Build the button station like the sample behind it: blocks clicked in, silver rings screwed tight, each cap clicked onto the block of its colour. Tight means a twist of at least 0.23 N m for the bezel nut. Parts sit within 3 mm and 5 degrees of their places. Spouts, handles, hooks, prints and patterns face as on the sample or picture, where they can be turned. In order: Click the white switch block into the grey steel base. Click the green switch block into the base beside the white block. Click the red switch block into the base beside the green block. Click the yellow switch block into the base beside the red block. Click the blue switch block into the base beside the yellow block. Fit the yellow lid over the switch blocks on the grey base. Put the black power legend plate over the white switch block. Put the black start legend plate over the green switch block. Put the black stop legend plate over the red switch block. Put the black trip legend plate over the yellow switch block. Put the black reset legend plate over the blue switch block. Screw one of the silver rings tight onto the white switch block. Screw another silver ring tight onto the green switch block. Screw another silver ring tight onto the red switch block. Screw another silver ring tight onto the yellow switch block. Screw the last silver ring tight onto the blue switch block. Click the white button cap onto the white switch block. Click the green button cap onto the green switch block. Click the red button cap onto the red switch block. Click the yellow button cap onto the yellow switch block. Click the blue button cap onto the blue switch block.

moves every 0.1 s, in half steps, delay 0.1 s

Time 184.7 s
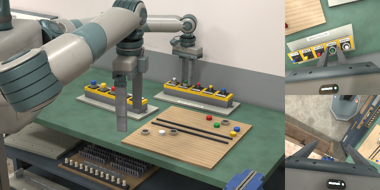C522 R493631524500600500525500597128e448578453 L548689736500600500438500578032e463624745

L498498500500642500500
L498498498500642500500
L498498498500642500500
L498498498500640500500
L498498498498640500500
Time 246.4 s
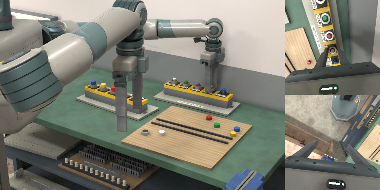C522 R493631524500600500525500597128e448578453 L573690720500600500551500586039e488625728

L496496498500362500500
L496496498500362500500
L496496498500362500500
L496496500500362500500e507502495
L496496500500360500500
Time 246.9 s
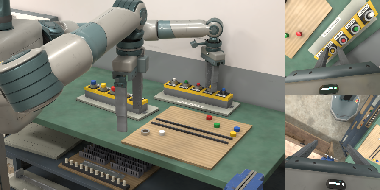C522 R493631524500600500525500597128e448578453 L573689720500600500455500590039e488627727

L498496500500360500500
L498496498500362500500
L498498498500362500500
L498496498500362500500
L496496498500360500500e507502495
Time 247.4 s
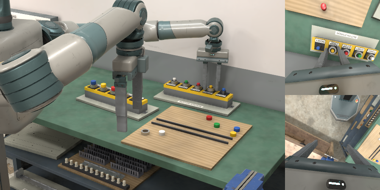C522 R493631524500600500525500597128e448578453 L573689720500600500401500511039e488627727

L496496500500362500500
L496496500500372500500
L496496500500410500500
hold
hold
